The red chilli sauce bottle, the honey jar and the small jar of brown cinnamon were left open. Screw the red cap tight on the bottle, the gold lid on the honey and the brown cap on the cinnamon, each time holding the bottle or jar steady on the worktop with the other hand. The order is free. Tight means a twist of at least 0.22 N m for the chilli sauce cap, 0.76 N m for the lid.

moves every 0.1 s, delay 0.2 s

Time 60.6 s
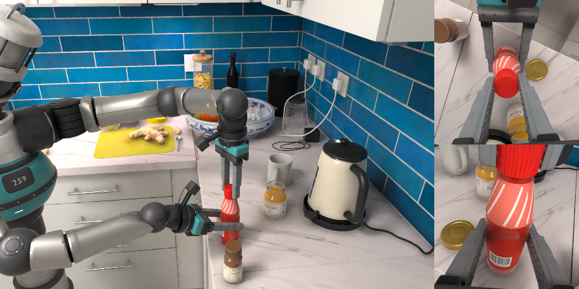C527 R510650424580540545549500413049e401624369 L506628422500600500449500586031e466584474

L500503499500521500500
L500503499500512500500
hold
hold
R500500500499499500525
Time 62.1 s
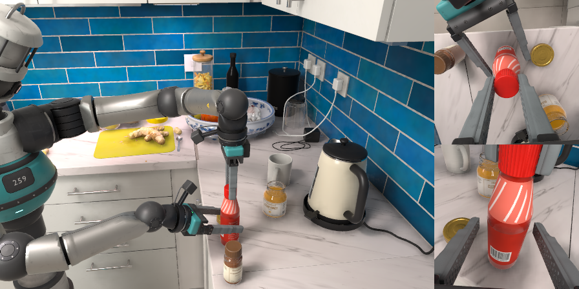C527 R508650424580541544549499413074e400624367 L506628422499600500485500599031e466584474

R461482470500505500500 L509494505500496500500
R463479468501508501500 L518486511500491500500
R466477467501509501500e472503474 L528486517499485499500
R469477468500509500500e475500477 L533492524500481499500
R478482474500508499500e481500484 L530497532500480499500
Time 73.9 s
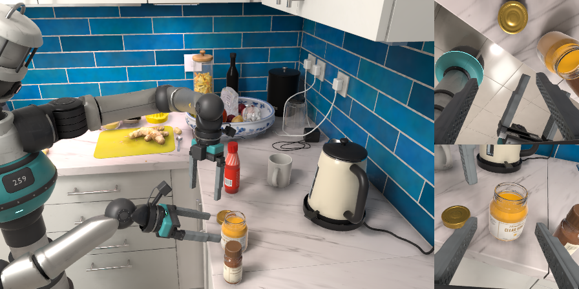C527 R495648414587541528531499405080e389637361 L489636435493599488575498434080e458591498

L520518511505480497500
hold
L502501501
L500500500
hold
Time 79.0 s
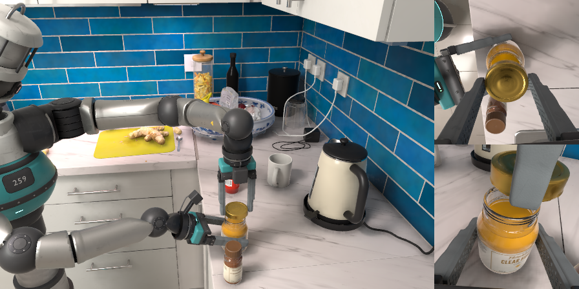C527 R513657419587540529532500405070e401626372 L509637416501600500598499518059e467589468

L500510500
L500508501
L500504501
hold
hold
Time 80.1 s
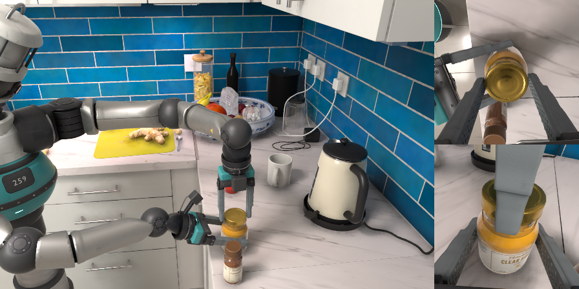C527 R513657419587540529532500405070e401626372 L509643417501600500598499518059e467592470

L501504500500527500500
L501504500500538500500
L501504500500545500500
L501504500500547500500
L501504500500548500500
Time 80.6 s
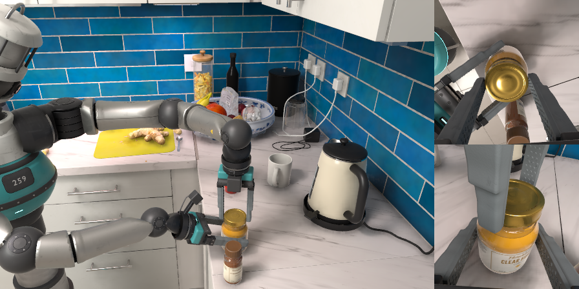C527 R513657419587540529532500405070e401626373 L509644417500600500597500475059e467592470

L501504500500549499500
L501504500500549499500
L501503500500549500500
L501503500500549499500
L501504500500548499500
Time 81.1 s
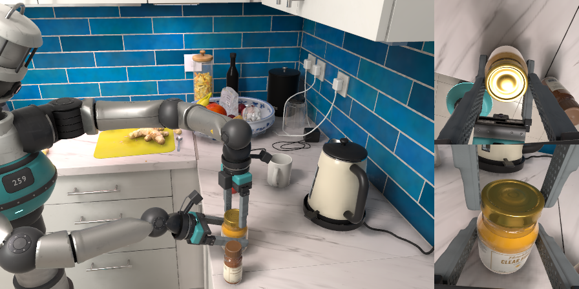C527 R513657419587540529532500405070e401626373 L509644417500600499550499413059e467592470

L501504500500548499500
L501504500500549499500
L501504500500549499500
L501504500500549499500
L501504500500548499500
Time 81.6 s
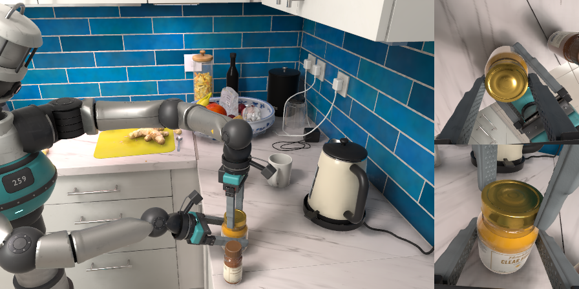C527 R513657419587540529532500405070e401626373 L509644417499600499455499411059e467592470

L501504500500548499500
L501503500501549499500
L501504500501549499500
L501504500500549499500
L501503500500549499500
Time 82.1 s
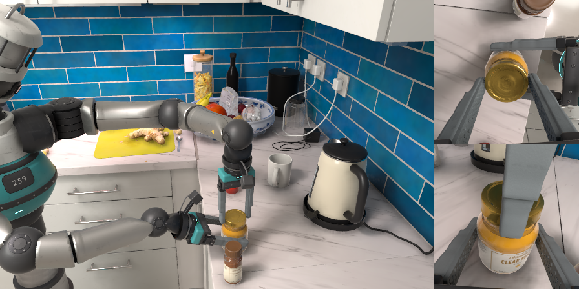C527 R513657419587540529532500405070e401626373 L509644417499600500402499478059e467592470

L501503500500549499500
L501504500500548499500
L501503500500549499500
L501503500500549499500
L501503500500546499500
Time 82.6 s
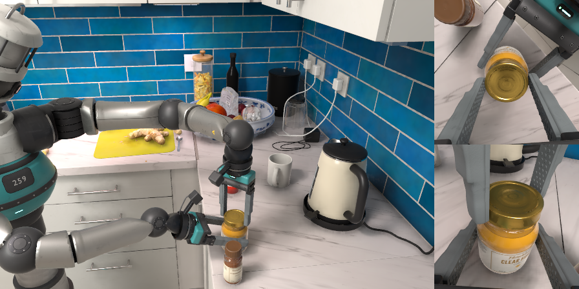C527 R513657419587540529532499405070e401626373 L509644418498600500422499562059e467592469

L501504500500542499500
L501504500499537499500
L500504500499530499500
L500504500500519499500
L500504500
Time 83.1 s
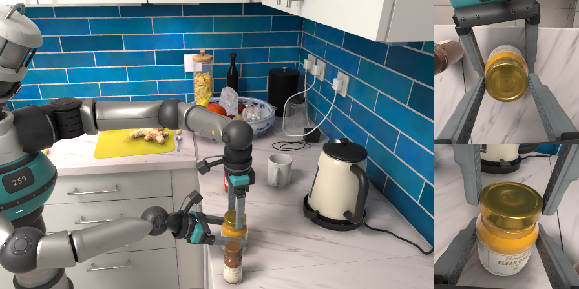C527 R514657419588539526529500404069e401627374 L509644417499600500482500598059e467592469

hold
R499501501499497501490
hold
hold
R500501501 L500504500501508500500
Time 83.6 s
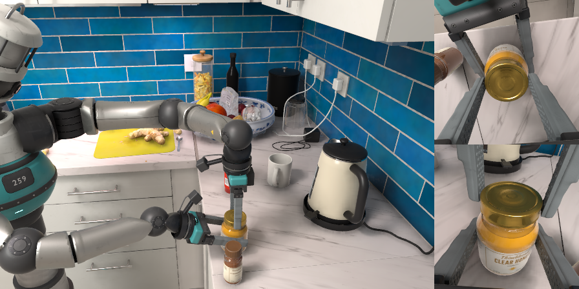C527 R513657419588539528530501405068e401627373 L509644418500600500491500600058e467592470

L500504500501512501500
L499504500501514501500
L499504500500514500500
L499504500500511500500
hold
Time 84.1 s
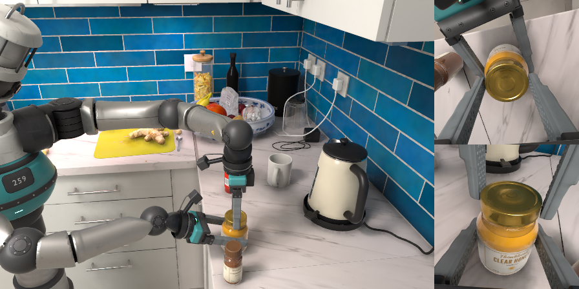C527 R513657419588540527529501404067e401627374 L509644418500600500500500600059e467592470

hold
L499504499501508501500
L499504500501513501500
L499504500501515500500
L499504500501515500500
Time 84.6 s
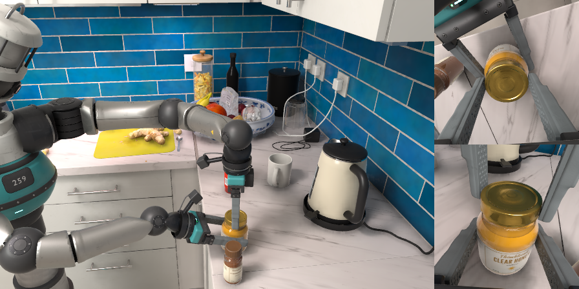C527 R513657419588540527529501404067e401627374 L509644418500600500510500600058e467592470

L499504500501512501500
hold
hold
R499501501499495500513 L499504500501506500522
hold
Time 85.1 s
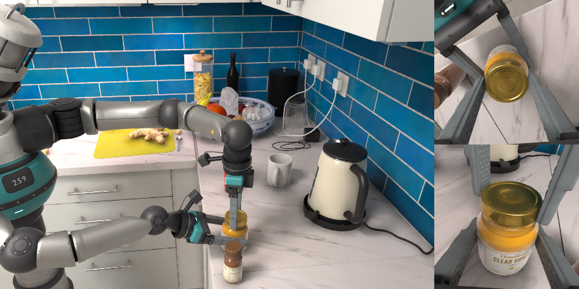C527 R513657419588540526528501404067e401628374 L509644418500600500520500598058e467592470

hold
L500500500
R499500501
hold
R498500500 L500498500
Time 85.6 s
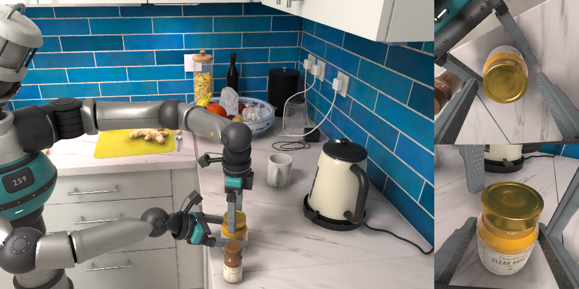C527 R513657419587540529532500405080e401626373 L509645418500600501525499597080e467592470

R487497496e493504484 L500487500
R474494491 L499475500499499500500
R461490486 L497464500498494495500
R455485485 L494458502495487490500
R453480485 L491459504491480485500
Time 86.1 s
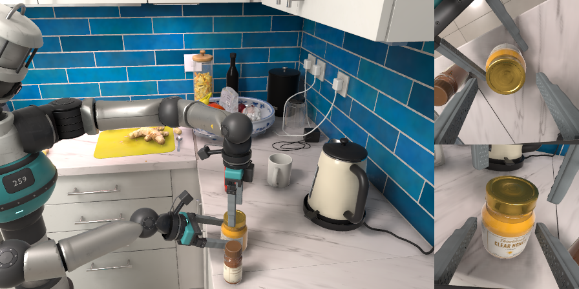C527 R507656418587540529532500405080e398628366 L509640417500600500525500597080e467590470

R457476486e475500467 L489466505488476482500
R466477489 L490475504488478484500
R476480492 L492482503490484489500
R487489495 L496491501494491494500
L499497500
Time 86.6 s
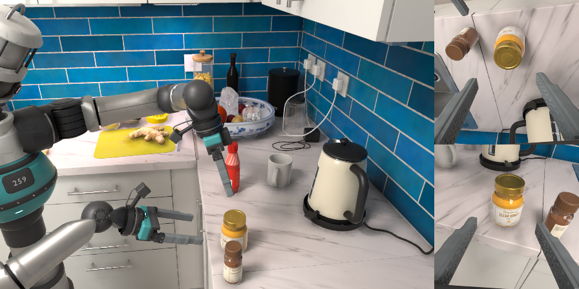C527 R484645410587540529532500405080e383632348 L504621419529595489492514599080e464586485

hold
R501500500
hold
hold
hold
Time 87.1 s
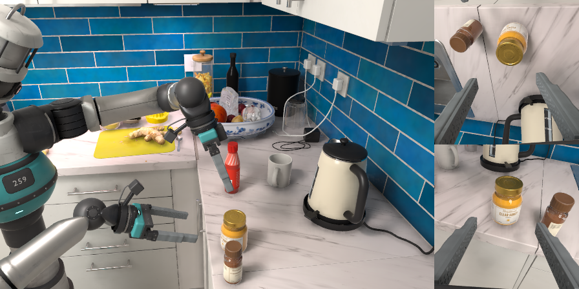C527 R481643409587540530532500405080e382631346 L503618420535593487485519597080e463586488

hold
hold
hold
hold
hold
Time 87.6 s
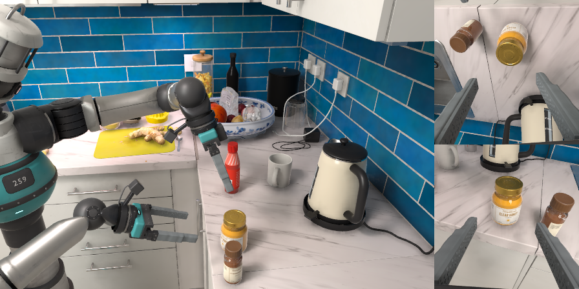C527 R481643409587540530532500405080e382631346 L503618420535593487485519597080e463586488

done
